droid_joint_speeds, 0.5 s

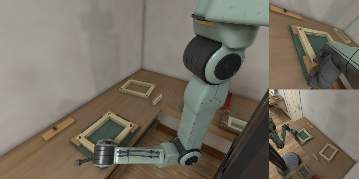R joints -56 -7 117 -40 -107 84, 375 209 28, 4 3 -100, 77 -64 1, 16, tips 22 31 129, 23 79 129, 8 52 90, -13 48 80. Torso joints 728. Base. Camera -25 414 720, 57 -62 -54, -73 -68 1

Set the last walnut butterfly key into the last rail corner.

[0.07, 0.18, 0.05, -0.08, -0.19, -0.07, 0.83, 0.000, 0.000, 0.000, 0.002, -0.004, -0.005, 0.000, 0.000, 0.000, 0.000, 0.000, 0.000, 0.002, 0.000, 0.000, 0.000]
